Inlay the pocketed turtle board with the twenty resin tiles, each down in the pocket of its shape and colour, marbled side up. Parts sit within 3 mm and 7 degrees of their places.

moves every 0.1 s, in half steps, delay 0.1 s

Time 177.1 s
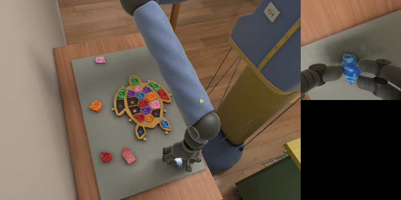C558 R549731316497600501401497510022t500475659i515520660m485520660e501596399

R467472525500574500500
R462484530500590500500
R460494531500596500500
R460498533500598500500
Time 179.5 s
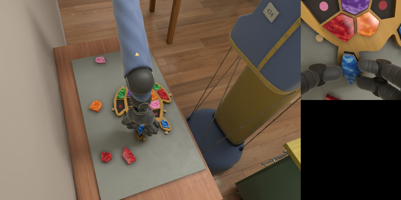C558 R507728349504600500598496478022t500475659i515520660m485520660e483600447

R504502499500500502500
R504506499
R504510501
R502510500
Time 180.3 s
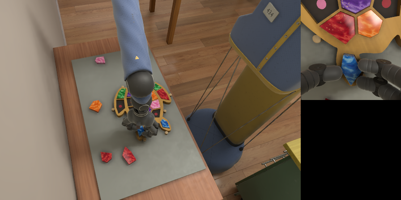C558 R507732349503600500598497478022t500475659i515520660m485520660e484603446

R502506498
hold
hold
Ri500497499m500497499
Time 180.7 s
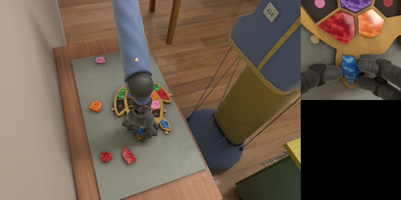C558 R507733349503600500598497478022t500475659i515520660m485520660e484604446

R502494498t500502500i500499500m500499500
R502484498t500499500i500501500m500501500
R502474498498502500500t500498500i500502500m500502500
R501468494500514500500t500496500i500503500m500503500
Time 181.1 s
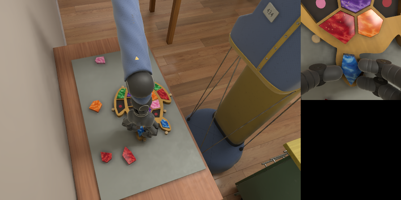C558 R507731349503600500598497478023t500475659i515521660m485520660e484603446

R498468489500530500500t500492500i500510500m500510500
R492476476500554500500t500490501i500512500m500513500e501502492
R488486467500576500500e503516484
R485494461500590500500t500496500i500506500m500506500e505528481
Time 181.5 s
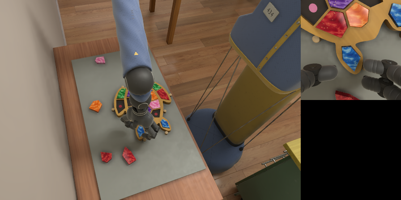C558 R506726346503600498587497452042t500466659i515530660m485531660e483602447

R483496458500596500500e505534481
R481494458500598500500t500500499e507528475
R485502459500600500500
R481494456498600500500
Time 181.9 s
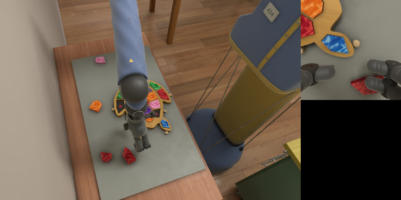C558 R501726337502600498536497407048t500464659i515534660m485534660e485607442

R483498458500600500500
R481500458500600500500e512532468
R485506457500598502500e513522462
R487514461500588502500e512494457
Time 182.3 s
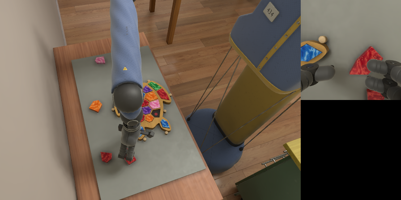C558 R497726329500600497465498406048t500464659i515534660m485534660e487614436

R490520468500574502500e510468453
R492522476500552502500e510480469
R496528487500532500500e508510479
R499528494498516500500e505528495
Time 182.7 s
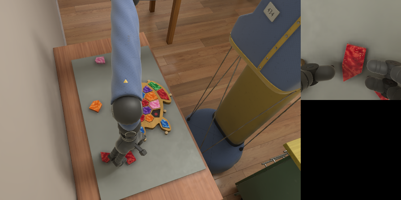C558 R495731322498600498426498433048t500464659i515534660m485534660e489611427

R500526498e503524496
R502514500e502516500
Re501506496
R502498498
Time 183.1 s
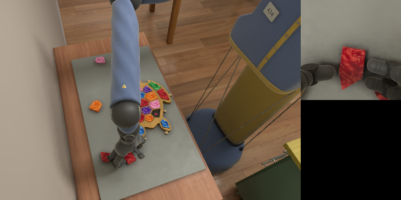C558 R494736322499600498423497436048t500464659i515534660m485534660e489615426

hold
Rt500504500i500496500m500496500
R502498498502502502500t500505500
R502500498502504502500t500504500i500495500m500495500
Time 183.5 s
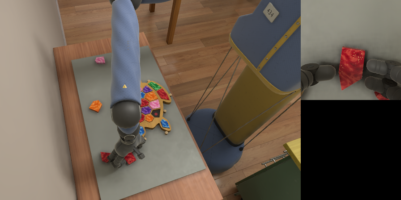C558 R494736322498600498423497436044t500466659i515533660m485533660e489614426

Rt500506500i500495500m500495500
Rt500505500i500495500m500495500
Ri500495500m500495500
Rt500498500i500499500m500499500
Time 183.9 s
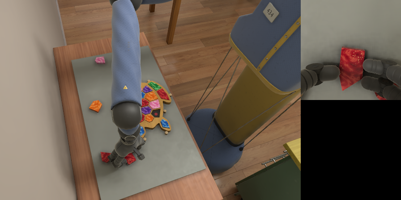C558 R494736322497600498422497437034t500471659i515528660m485528660e490614425

Rt500500499i500499499m500499499
Rt500502498i500499499m500499499
Rt500502499i500498499
R502496500t500503499i500497499m500497499
R502484500
R502470500500498500500
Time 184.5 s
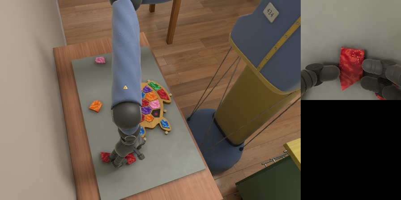C558 R494736322497600498422497437033t500471658i515526660m485526660e490614426

R500460510500486500500t500504499i500497499m500496499
R498456522502470500500e491448515
R493458541502446500500e487426526
R492468557500426498500e484428546
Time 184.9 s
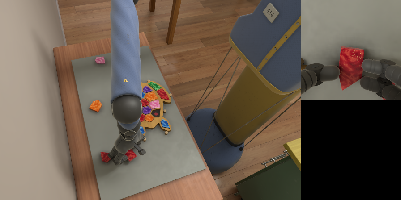C558 R493729324497600498429497430032t500471659i515526660m485526660e488608428

R489482571500412498500e481446562
R486494577500404500500e485462564
R487496573502406500500e488468557
R488498569502412498500e488480559
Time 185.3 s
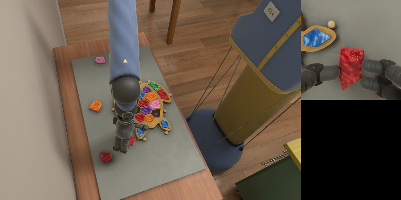C558 R491725338499600497481497402032t500471659i515526660m485526660e485595440

R488494567502412498500e489482559
R487498571502410498500e492476555
R489500575502404500500e494470554
R485494574500402500500e497460550
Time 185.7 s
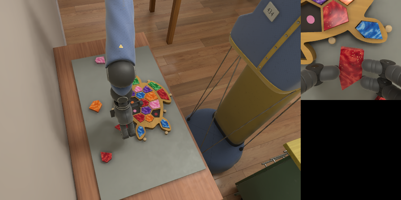C558 R488725353502600498545497411032t500471659i515526660m485526660e483590452

R486498577500404500500e500462547
R487498575502404498500e501464543
R487500573502406500500e502470535
R491506563502416500500e502472535
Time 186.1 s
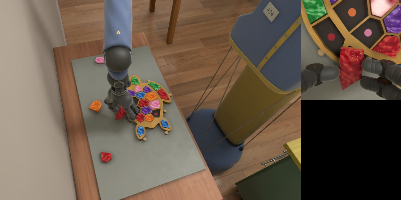C558 R485725369503600499592497461032t500471659i515526660m485526660e483581463

R493508554500430500500e500496535
R495508538500450500500e499506526
R496506524502470500500e498510512
R501504508e498508500
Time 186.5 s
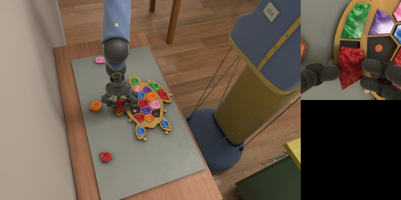C558 R483727381503600500599497511032t500471659i515526660m485526660e483577470

Re499506496
R502498498500500500500
hold
R502496500
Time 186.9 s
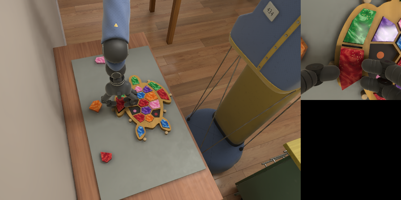C558 R482728382503600501598497517032t500471659i515526660m485526660e483578470

hold
R504504499498502500500
R502508498498504502500
R502510500
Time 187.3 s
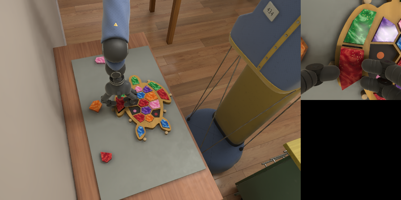C558 R482728382503600501599497517032t500471659i515526660m485526660e483578471

R502508500
R504510499
R504510499
R504508499
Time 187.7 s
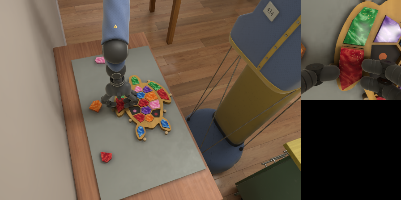C558 R482731382503600500599497515032t500471659i515526660m485526660e483580471

R502506498e497526506
R502504498e498520512
hold
R502498500500500500500
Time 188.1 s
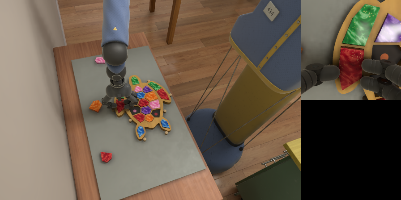C558 R482733382503600500599497515032t500471659i515526660m485526660e482583472

hold
Rt500503498i500498500m500497499
R504496501t500501500i500499500m500499500
R504492501t500499500i500501500m500501500
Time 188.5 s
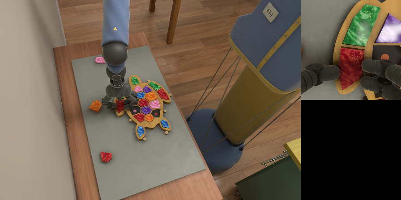C558 R482733382503600500599497515032t500471659i515526660m485526660e482583472

R502484500t500497500i500502500m500502500
R500474498t500496500i500504500m500504500
R486468500500508500500t500493501i500509501m500509501
R467468500500516500500
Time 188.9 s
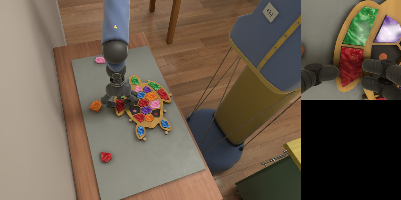C558 R482730382503600500599497515036t500469659i515528660m485528660e483582473

R435484501500530498500
R407500498502542498500e497518495
R392514499502550498500i500501501e496530487
R396520500502548500500e495540481
